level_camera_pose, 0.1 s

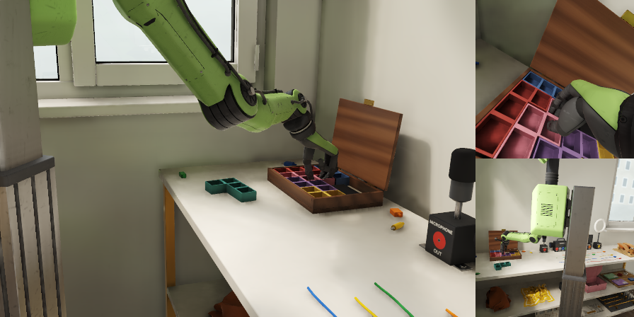R 214 373 1233, -4 100 5, 96 3 27, 13, tips 15 33 124, 24 61 126, 7 61 125, -10 41 63. Base. Camera 1154, 0 25 97, 100 -2 0
R554593558496600505596503527013t500500500i500500500m500500500r500500500 B500500500

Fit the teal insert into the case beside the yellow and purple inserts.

R553589558497600504596502527013t501500499i500499500r500500502
